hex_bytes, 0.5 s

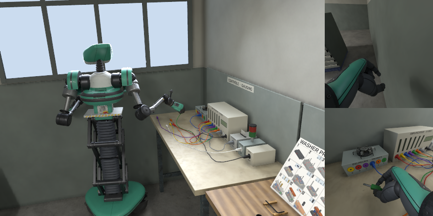R 140 760 2281, 27 81 52, 88 0 -47, 3, tips 16 34 124, 16 58 125, 6 45 62, -10 43 56, -22 42 51. L -874 749 2328, -18 81 56, 95 -2 33, 13, tips 15 -27 125, 15 -66 125, 6 -43 74, -10 -40 66, -22 -39 60. Base. Camera 850, -1 30 95, 100 5 0

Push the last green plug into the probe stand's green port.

78CA6670E581808B75FFF7FB7FB808800800800800800800800800800800800800800800800800800800DE0800800800800800800800800800800800800800800800800800800
